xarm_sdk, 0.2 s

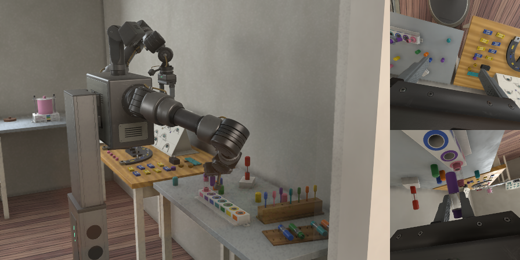R 393 -178 135, 22 84 -50, -97 25 0, 22. L 332 160 422, 0 0 -100, 0 100 0, 110. Base. Camera -492 -1811 734, 43 88 -21, 90 -44 -2
right.set_servo_cartesian([393.0, -178.0, 135.2, 179.6, 59.8, -105.1])
right.set_gripper_position(167)
left.set_servo_cartesian([331.7, 159.6, 421.5, -180.0, 0.0, -179.9])
left.set_gripper_position(850)
base.move(0.0, 0.0, 0.0)

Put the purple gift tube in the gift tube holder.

right.set_servo_cartesian([389.3, -172.0, 104.0, 179.7, 59.9, -105.1])
right.set_gripper_position(151)
left.set_servo_cartesian([331.2, 159.4, 421.8, -180.0, 0.0, -180.0])
base.move(-0.1, 0.0, 0.0)
